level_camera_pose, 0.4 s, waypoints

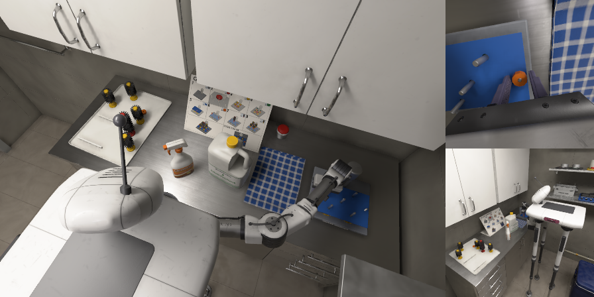R 465 1061 437, 0 100 0, -96 0 28, 38. Base. Camera 1124, 2 85 53, 100 -3 0
R616765359500600500404500528038 B500500500

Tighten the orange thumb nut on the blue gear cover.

R616765359500600500405500470038
